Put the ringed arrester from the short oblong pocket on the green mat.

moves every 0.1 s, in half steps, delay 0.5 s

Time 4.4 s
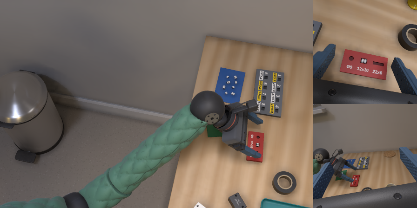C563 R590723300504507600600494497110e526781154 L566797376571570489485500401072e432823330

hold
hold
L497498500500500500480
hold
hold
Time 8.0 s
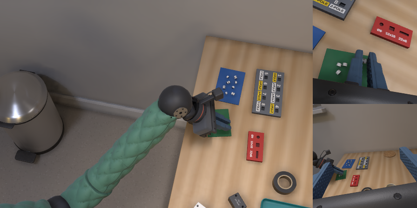C563 R590723300504507600600494497110e527782154 L545799388570571502502500400009e419830330

hold
L498498501500500500510
L498498501500500500508
hold
hold
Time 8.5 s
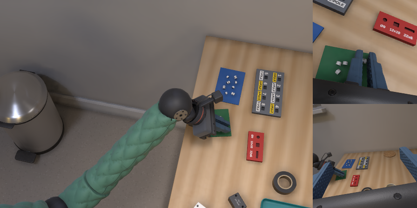C563 R590723300504507600600494497110e527782154 L545802389571571502502500400009e417831330

hold
L496488498
L494474499
L487452500
L476434499500500500540
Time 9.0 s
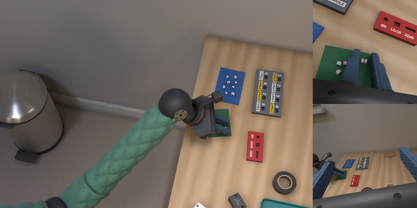C563 R590723300504507600600494497110e527782155 L545803389571571502502500400017e417831330

L455420499500500500540e508488525
L440414500500500500540e500488528
L443430500500500500533e499490524
L457452499
L475476498
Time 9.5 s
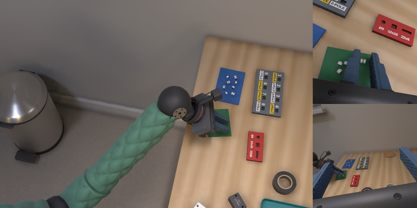C563 R590723300504507600600494497110e527782154 L543796389571571502502500400017e419830332

L490490500
hold
hold
hold
hold
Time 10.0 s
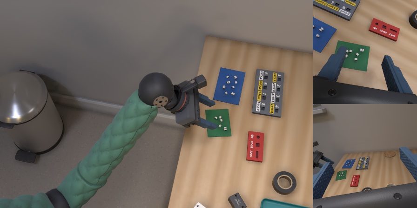C563 R590723300504507600600494497110e527782154 L531780388571571502503500400060e418828336

L497496500
hold
hold
hold
hold
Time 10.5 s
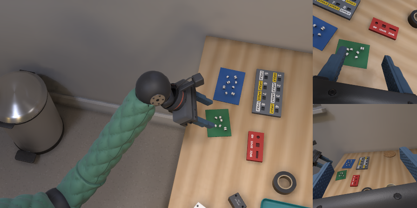C563 R590723300504507600600494497110e527782155 L531780389571571502502500400060e418828336

hold
hold
hold
hold
hold
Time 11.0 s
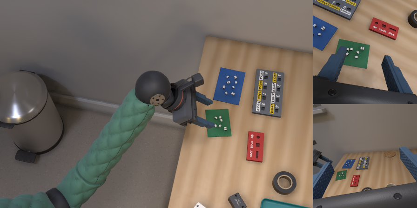C563 R590723300504507600600494497110e527782154 L531779389571571502502500400060e418828336

done
